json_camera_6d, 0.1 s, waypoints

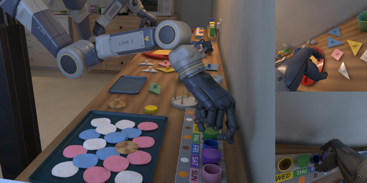R 173 91 649, 1 94 35, 70 24 -67, 48, tips 17 15 124, 18 87 129, 4 69 119, -10 40 66, -22 39 60. L 62 -286 1471, 1 94 34, -99 5 -12, 49, tips 15 -15 124, 24 -79 125, 6 -79 125, -10 -40 66, -21 -39 60. Base. Camera 384, -1 -94 -35
{"right": {"position": [0.173, 0.091, 0.649], "rotation": [0.713, -0.252, 0.655, 0.701, 0.242, -0.670], "gripper": 0.048, "thumb": [0.017, 0.015, 0.124], "index": [0.018, 0.087, 0.129], "middle": [0.004, 0.069, 0.119], "ring": [-0.010, 0.040, 0.066], "little": [-0.022, 0.039, 0.060]}, "left": {"position": [0.062, -0.286, 1.471], "rotation": [0.130, 0.339, -0.932, -0.991, 0.050, -0.120], "gripper": 0.049, "thumb": [0.015, -0.015, 0.124], "index": [0.024, -0.079, 0.125], "middle": [0.006, -0.079, 0.125], "ring": [-0.010, -0.040, 0.066], "little": [-0.021, -0.039, 0.060]}, "base": [0.000, 0.000, 0.000]}

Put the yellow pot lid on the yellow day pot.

{"right": {"position": [0.173, 0.091, 0.649], "rotation": [0.715, -0.251, 0.653, 0.699, 0.239, -0.674], "gripper": 0.096, "thumb": [0.015, -0.011, 0.123], "index": [0.023, 0.106, 0.124], "middle": [0.007, 0.105, 0.125], "ring": [-0.010, 0.040, 0.067], "little": [-0.022, 0.039, 0.060]}, "left": {"position": [0.062, -0.286, 1.471], "rotation": [0.130, 0.339, -0.932, -0.991, 0.050, -0.120], "gripper": 0.049, "thumb": [0.015, -0.015, 0.124], "index": [0.024, -0.079, 0.126], "middle": [0.006, -0.079, 0.126], "ring": [-0.010, -0.040, 0.065], "little": [-0.022, -0.039, 0.059]}, "base": [0.000, -0.001, 0.000]}
